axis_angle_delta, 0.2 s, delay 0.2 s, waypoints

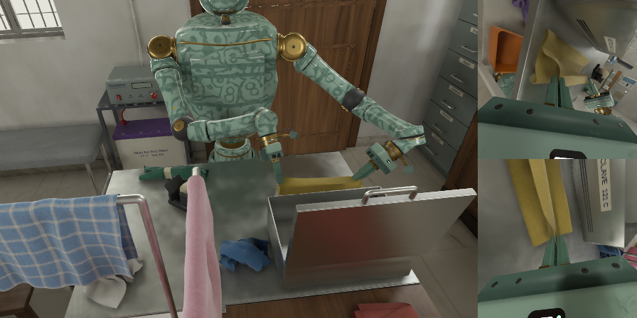R 478 163 58, 61 22 -77, 78 4 63, 2. L 483 422 58, 15 -74 -65, 19 -63 76, 2. Base. Camera 1322 26 769, -81 0 -59, 2 100 -3

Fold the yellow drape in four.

right position: -1.6 0.1 -2.4; rotation: -0.02 -1.00 -0.05 5.4; gripper: 0.3
left position: -1.5 0.1 -2.4; rotation: 0.23 -0.70 -0.67 12.6; gripper: 0.3
base: 0.0 0.0 0.0
